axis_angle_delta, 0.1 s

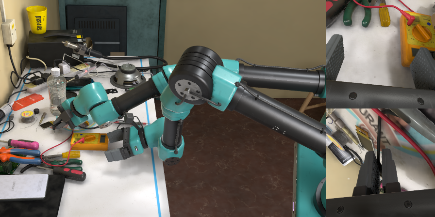R 974 -40 778, 71 2 -71, -68 27 -68, 8. L 737 64 802, 90 29 -32, 31 -95 0, 94. Camera 305 1140 1636, 21 -84 -51, -96 -27 5

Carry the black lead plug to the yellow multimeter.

right position: -0.1 0.1 0.5; rotation: -0.52 0.63 0.58 0.4; gripper: 0.0
left position: 0.0 0.0 0.0
